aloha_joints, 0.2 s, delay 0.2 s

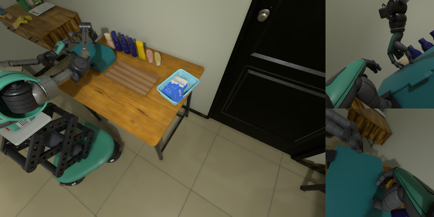R joints 80 -2 -51 47 58 -63 -19, 672 89 829, 2 2 -100, 58 81 3, 33, tips 15 22 125, 24 70 126, 6 69 125, -10 40 66, -21 39 60. L joints 30 62 -48 124 -42 -46 96, 568 190 843, 78 -7 -62, -62 7 -78, 83, tips 14 4 124, 24 -94 125, 7 -94 125, -10 -40 66, -21 -39 60. Torso joints 171. Base. Camera 47 -903 1528, 43 30 -86, 47 -88 -7
[0.519, 1.079, -0.842, 2.161, -0.731, -0.807, 1.684, 0.86, 0.014, 0.004, 0.124, 0.024, -0.094, 0.125, 0.007, -0.094, 0.125, -0.010, -0.040, 0.066, -0.021, -0.039, 0.060, 1.390, -0.032, -0.893, 0.829, 1.004, -1.096, -0.334, 0.34, 0.015, 0.022, 0.125, 0.024, 0.070, 0.126, 0.006, 0.069, 0.125, -0.010, 0.040, 0.066, -0.021, 0.039, 0.060, 0.171, 0.000, 0.000, 0.000]

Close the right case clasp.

[0.530, 1.063, -0.841, 2.140, -0.735, -0.797, 1.683, 0.71, 0.016, -0.007, 0.125, 0.024, -0.094, 0.125, 0.007, -0.094, 0.125, -0.010, -0.040, 0.066, -0.021, -0.039, 0.060, 1.373, -0.032, -0.894, 0.815, 1.005, -1.077, -0.347, 0.43, 0.019, 0.013, 0.126, 0.024, 0.070, 0.126, 0.006, 0.070, 0.125, -0.010, 0.040, 0.065, -0.021, 0.039, 0.059, 0.170, 0.000, 0.000, 0.000]
